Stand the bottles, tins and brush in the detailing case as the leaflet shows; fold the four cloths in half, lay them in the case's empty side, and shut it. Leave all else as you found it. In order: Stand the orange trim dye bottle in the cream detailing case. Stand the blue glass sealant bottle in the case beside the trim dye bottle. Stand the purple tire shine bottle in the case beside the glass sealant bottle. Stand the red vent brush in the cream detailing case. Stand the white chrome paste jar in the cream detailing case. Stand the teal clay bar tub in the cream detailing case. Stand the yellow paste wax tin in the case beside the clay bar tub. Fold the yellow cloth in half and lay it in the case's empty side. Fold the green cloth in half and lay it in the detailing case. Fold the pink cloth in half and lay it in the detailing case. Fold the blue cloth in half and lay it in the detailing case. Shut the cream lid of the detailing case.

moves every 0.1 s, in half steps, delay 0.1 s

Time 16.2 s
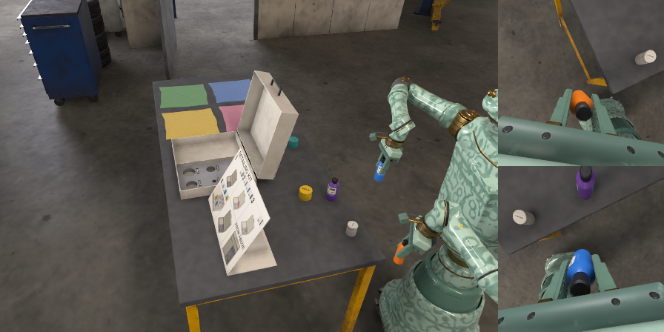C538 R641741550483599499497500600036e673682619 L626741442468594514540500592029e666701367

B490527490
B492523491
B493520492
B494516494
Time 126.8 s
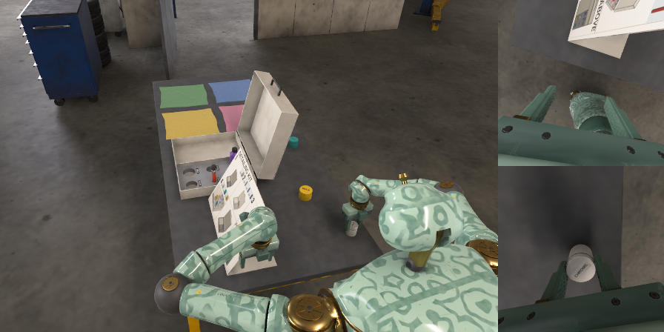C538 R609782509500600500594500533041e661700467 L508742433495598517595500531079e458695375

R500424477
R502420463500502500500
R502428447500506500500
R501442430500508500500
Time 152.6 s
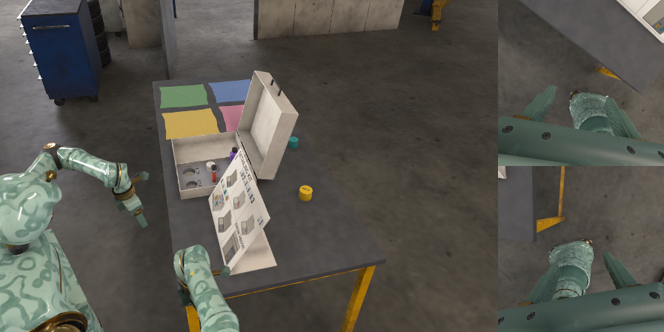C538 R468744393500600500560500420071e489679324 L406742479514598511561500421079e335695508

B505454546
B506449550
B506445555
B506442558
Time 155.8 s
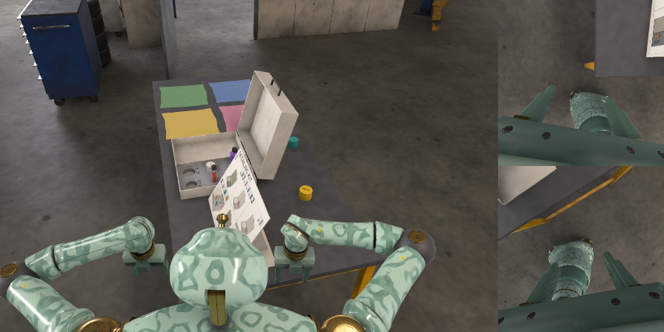C538 R536744420500600500600500498071e603679396 L430742423500598518600500501079e364695384

B501458518
B500454520
B501451521
B501447522
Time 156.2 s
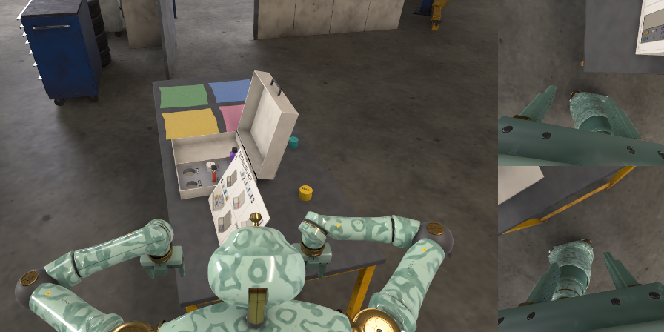C538 R549744423500600500600500504071e616679402 L443742420499598518600500506079e378695378

B501445523
B501442525
B502439526
B502437527
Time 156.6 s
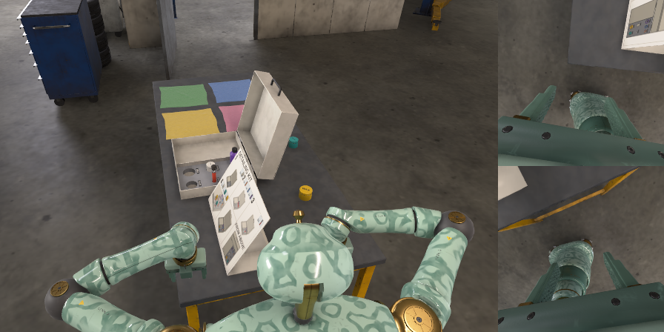C538 R568744429500600500599500512071e638679415 L462742418498598518599500514079e403695370

B502436527
B501435528
B501435528
B502434528
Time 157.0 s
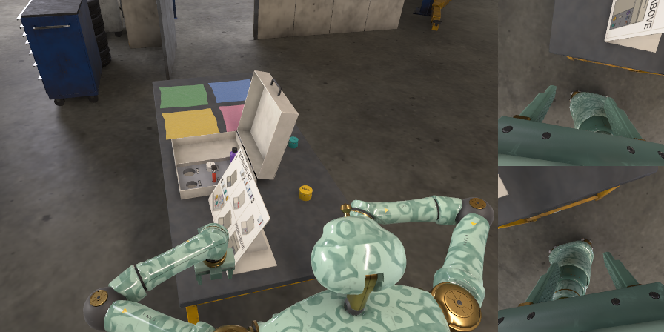C538 R584744436500600500598500519071e653679425 L479742417497598517598500521079e421695365

B502434528
B502434528
B502436528
B502437527
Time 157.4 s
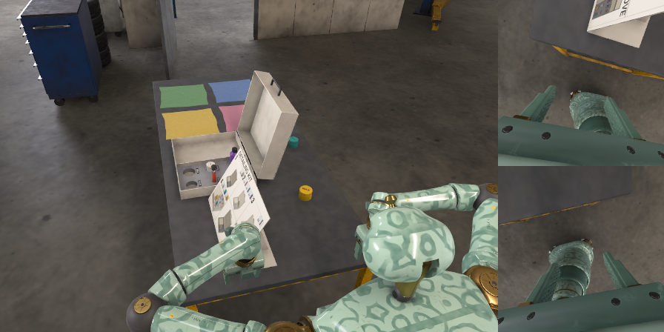C538 R602744445500600500596500527071e672679440 L499742418495598517596500529079e445695361

B501439526
B501440525
B501443524
B501446523
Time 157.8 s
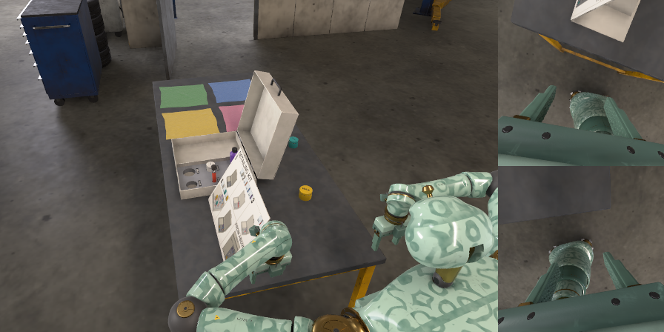C538 R618744455500600500594500534071e688679455 L518742420494598517593500536079e469695359

B501450522
B501453520
B501456519
B501461516
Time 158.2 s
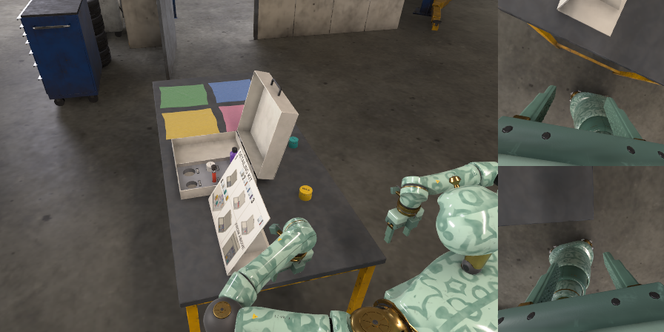C538 R631744463500600500592500540071e701679468 L533742422493598516591500542079e488695359

B500464515
B500470513
B500474511
B500479509
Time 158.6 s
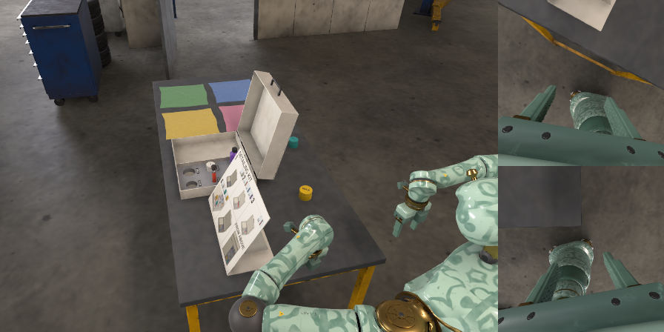C538 R639744470500600500590500544071e710679478 L543742424492598516589500546079e502695359

B500484507
B500490505
B500495502
B500497502
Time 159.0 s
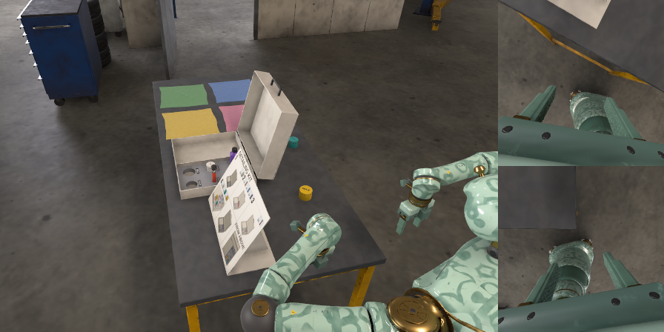C538 R642744473500600500589500546071e714679484 L547742426492598516588500548079e508695360

B500494505
B500489511
B499483516
B498478521
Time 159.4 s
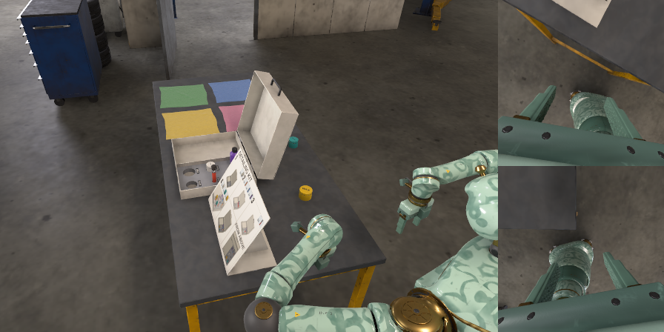C538 R643744474500600500588500547071e714679486 L548742425492598515587500549079e511695359

B498472527
B499467532
B499463536
B499458541
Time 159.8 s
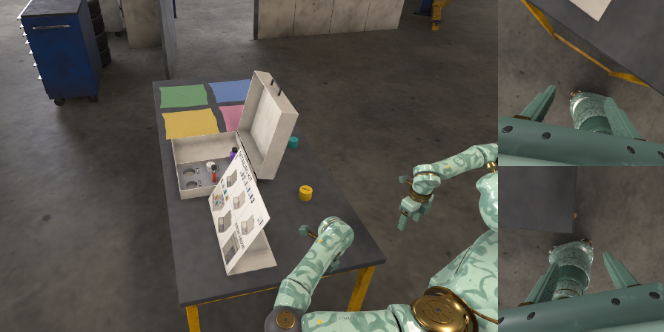C538 R645744479500600500584500554071e715679495 L555742422490598515583500556079e521695353

B498454545
B498450548
B498447551
B499444554
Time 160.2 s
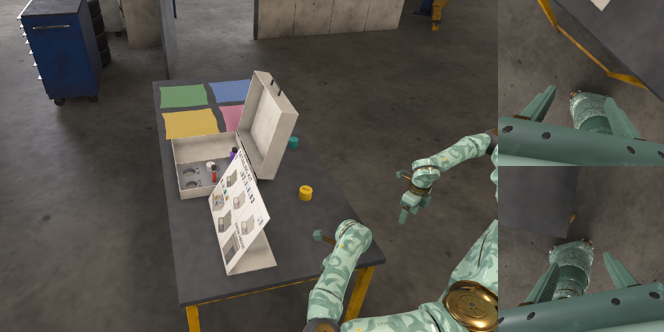C538 R647744488500600500574500567071e714679517 L567742418488598513573500568079e547695345

B499442556
B499440558
B499439559
B499439559
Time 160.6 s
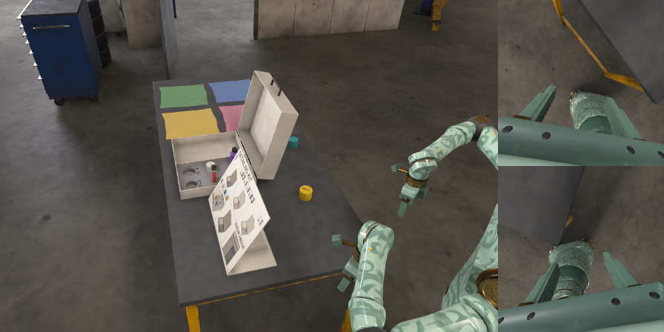C538 R649744498500600500564500577071e710679533 L580742417486598511562500578079e567695341

B499438560
B498439559
B498439559
B499440558
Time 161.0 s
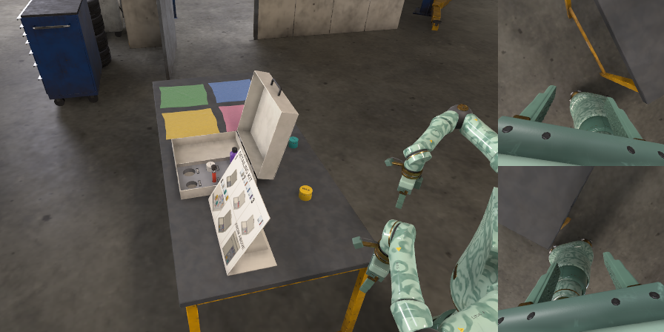C538 R648744509500600500549500587071e703679555 L594742417485598509547500588079e595695341

B499442556
B499445553
B499448551
B498452547
